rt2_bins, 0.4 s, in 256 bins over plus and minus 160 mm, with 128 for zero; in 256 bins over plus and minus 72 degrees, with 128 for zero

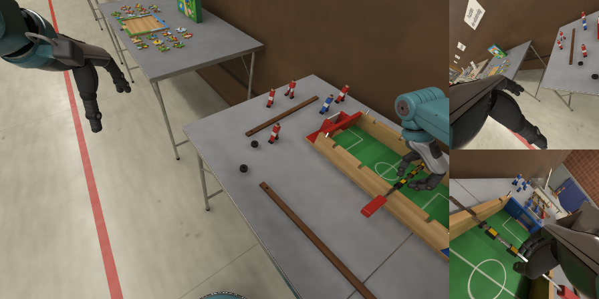R 502 -492 62, -1 1 -100, -82 -57 0, 21, tips 15 29 124, 21 64 126, 4 65 125. L 448 244 319, -3 0 -100, -100 0 3, 96, tips 15 12 123, 21 -106 124, 4 -106 125. Base. Camera 159 6 559, 63 5 -77, 8 -100 0

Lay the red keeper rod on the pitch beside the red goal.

0 128 128 131 128 128 128 192 128 128 128 128 128 128 128 128 128 128 128 128 128 128 128 0 128 128 128 128 128 128 128 128 128 128 128 128
